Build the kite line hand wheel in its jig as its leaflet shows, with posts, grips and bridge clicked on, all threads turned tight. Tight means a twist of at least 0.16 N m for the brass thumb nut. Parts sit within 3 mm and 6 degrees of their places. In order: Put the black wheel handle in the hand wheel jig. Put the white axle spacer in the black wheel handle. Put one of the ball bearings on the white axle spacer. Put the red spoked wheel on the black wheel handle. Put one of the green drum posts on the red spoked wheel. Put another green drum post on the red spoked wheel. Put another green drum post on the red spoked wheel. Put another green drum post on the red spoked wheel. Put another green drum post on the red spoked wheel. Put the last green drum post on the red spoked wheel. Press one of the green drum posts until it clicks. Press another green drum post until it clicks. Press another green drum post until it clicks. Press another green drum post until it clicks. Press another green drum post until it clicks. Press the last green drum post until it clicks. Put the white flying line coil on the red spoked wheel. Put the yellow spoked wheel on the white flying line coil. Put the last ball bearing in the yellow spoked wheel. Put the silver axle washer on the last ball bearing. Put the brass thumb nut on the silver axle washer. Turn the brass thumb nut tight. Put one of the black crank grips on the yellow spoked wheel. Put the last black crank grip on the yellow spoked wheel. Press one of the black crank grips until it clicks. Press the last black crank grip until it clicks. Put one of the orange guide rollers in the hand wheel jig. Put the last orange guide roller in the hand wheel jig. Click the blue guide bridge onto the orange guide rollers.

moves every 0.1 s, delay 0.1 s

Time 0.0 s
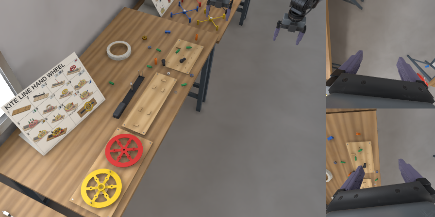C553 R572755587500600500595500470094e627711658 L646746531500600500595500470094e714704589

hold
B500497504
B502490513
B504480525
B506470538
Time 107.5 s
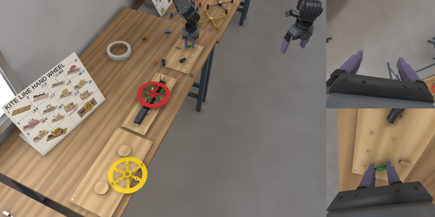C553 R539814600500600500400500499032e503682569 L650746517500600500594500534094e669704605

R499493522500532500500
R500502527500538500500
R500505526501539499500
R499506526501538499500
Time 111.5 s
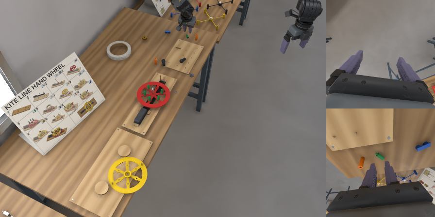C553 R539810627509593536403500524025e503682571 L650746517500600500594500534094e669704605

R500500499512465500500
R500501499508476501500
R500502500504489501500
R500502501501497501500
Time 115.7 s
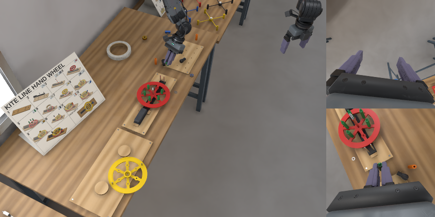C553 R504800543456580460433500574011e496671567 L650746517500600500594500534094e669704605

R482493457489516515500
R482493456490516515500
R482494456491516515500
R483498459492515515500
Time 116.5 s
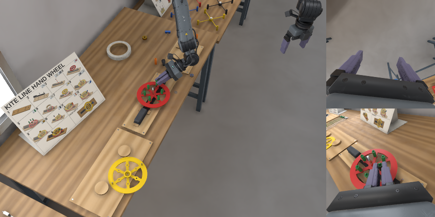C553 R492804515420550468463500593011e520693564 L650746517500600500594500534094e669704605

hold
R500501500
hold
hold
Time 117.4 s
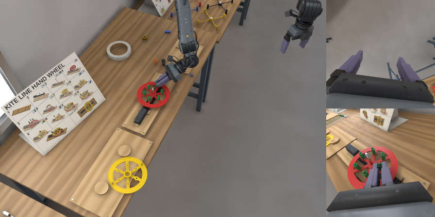C553 R492806515420551468463500593011e522695564 L650746517500600500594500534094e669704605

R500505500
R501503500
hold
hold
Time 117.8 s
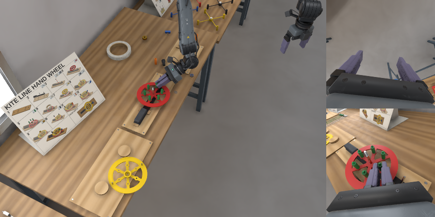C553 R492808515420551468463500593011e524696564 L650746517500600500594500534094e669704605

R500500500500500501510
hold
hold
hold
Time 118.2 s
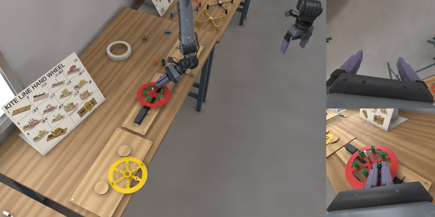C553 R492808515420550468463500593011e525696564 L650746517500600500594500534094e669704605

hold
R500500500
R500491500
R500473500
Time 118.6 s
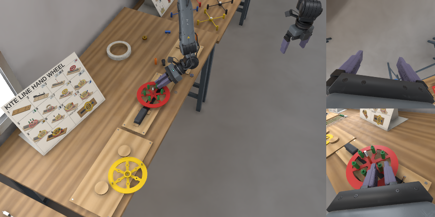C553 R492807515420550468463500593021e523695564 L650746517500600500594500534094e669704605

R498458498500496498500
R497451497502489495500
R497459496505480492540
R497476495508469489540e463445489
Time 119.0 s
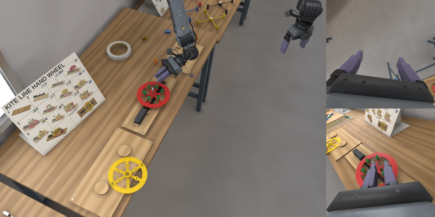C553 R492789514427555460452500588021e500674562 L650746517500600500594500534094e669704605

R497490495511462488540e472452494
R496494496513460489540
R497494494515459490540
R497495493516459492538
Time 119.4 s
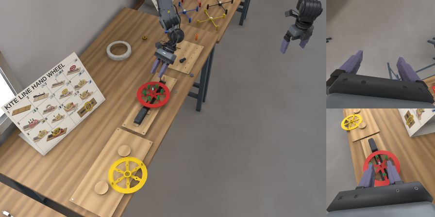C553 R490784512466574442413499549050e490656561 L650746517500600500594500534094e669704605

R497495494517459495500
R498495494518459498500
R498495494519459500500
R497495494518459503500
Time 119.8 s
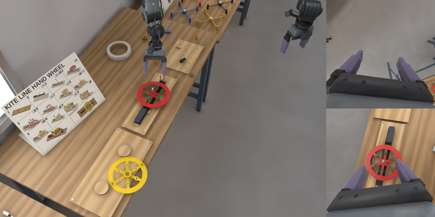C553 R489782509503589455401499490081e487647561 L650746517500600500594500534094e669704605

R497495494517460506500
R497495494516460508500
R498496493515460511500
R497499494513460513500
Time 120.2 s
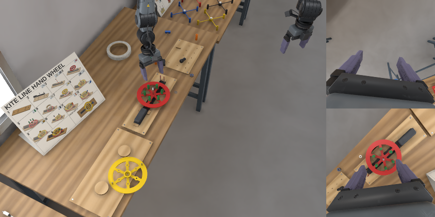C553 R488780506513598484424499434081e490647555 L650746517500600500594500534094e669704605

R498514495510466512500e524516473
R498537496506478509500
R500549497503488505500
R501549500
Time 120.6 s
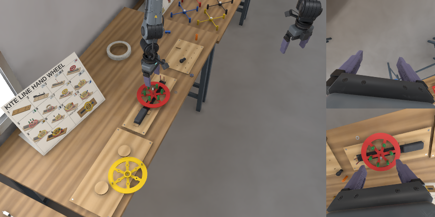C553 R487790504501600499459500409081e503660545 L650746517500600500594500534094e669704605

R500536500
R500518501
R499505500
hold
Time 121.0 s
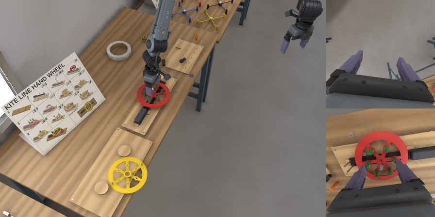C553 R487803505501600500460500408081e511671545 L650746517500600500594500534094e669704605

hold
hold
hold
R500503499
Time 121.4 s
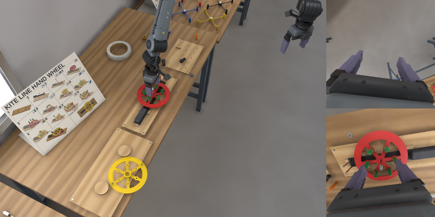C553 R487803505500600500460500408081e511671545 L650746517500600500594500534094e669704605

R501506499
R504508503
R505509506500500501500
R508512508
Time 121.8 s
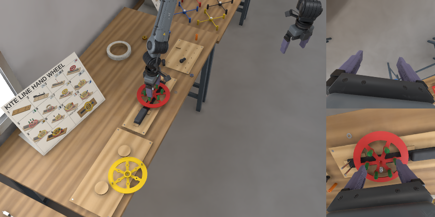C553 R488804505500600500460500408081e513673545 L650746517500600500594500534094e669704605

R510514510
R511516511
R512516511
R512517511
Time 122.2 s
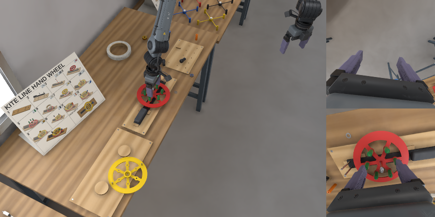C553 R488805505498600498460498408080e512673545 L649746517500600500594500534094e669704605

R510515510
R505508505
R499500500
R498496499
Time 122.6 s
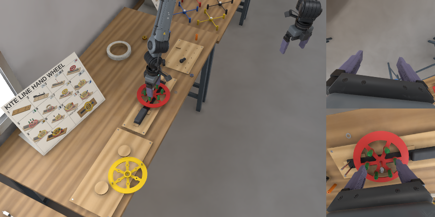C553 R488805505499600499460499408081e513673545 L650746517500600500594500534094e669704605

R498493499501501499500
R498494499500510500500
R499498499500521500500
R501500501500532500500
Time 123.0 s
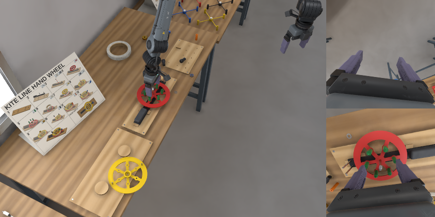C553 R487803504499600500451499413081e512672545 L650746517500600500594500534094e669704605

R501500500500540500500
R499500500500543500500
R500500500500542500500
R500500500500536500500
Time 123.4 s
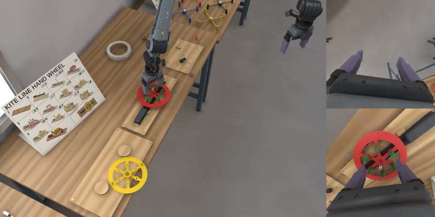C553 R487803504500600500410500456081e512674547 L650746517500600500594500534094e669704605

R500501500500527500500
R500503500500514500500
R501505501
R504508503
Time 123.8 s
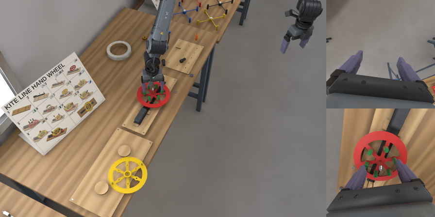C553 R487803504500600500401500488081e513676547 L650746517500600500594500534094e669704605

R506511505
R508512507
R511515510
R512516511501500499500
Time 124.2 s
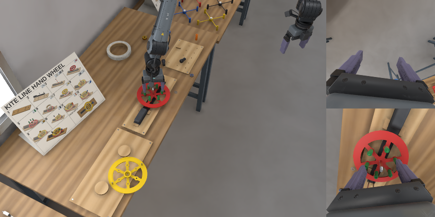C553 R488805505499600499401499489080e513676548 L650746517500600500594500534094e669704605

R512517511
hold
R511516510
R505508505
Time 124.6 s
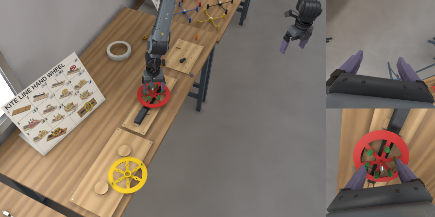C553 R488805505499600499401499489080e513676548 L649746517500600500594500534094e669704605

R499500500
R498496498
R498493498
R498494499
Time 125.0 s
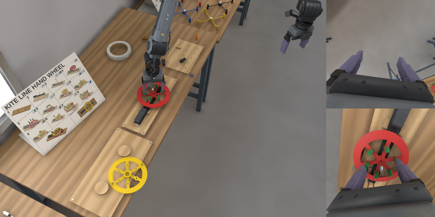C553 R488804504500600500401500489081e513676547 L650746517500600500594500534094e669704605

hold
hold
hold
R500500500500510500500
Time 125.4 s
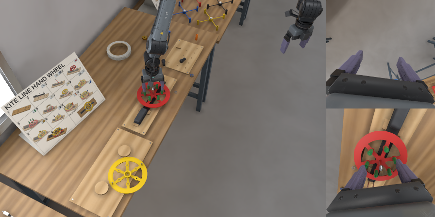C553 R487803504500600500401500489081e512675547 L650746517500600500594500534094e669704605

R500500500500522500500
R500500500500532500500
R500500500500540500500
R500500500500543500500
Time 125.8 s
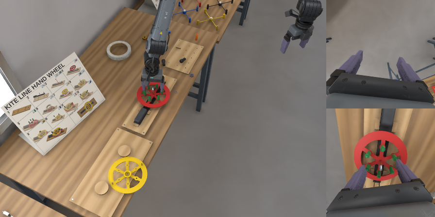C553 R487803504500600500403500526081e513677548 L650746517500600500594500534094e669704605

R500500500500542500500
R500500500500535500500
R500501501500526500500
R500503500500514500500
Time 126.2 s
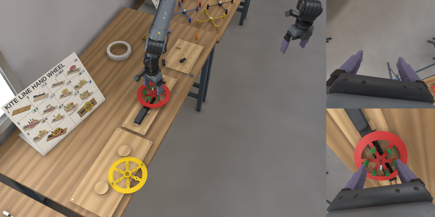C553 R487803504500600500434500575081e515679549 L650746517500600500594500534094e669704605

R501506500500505500500
R504508502
R506510505
R508512508
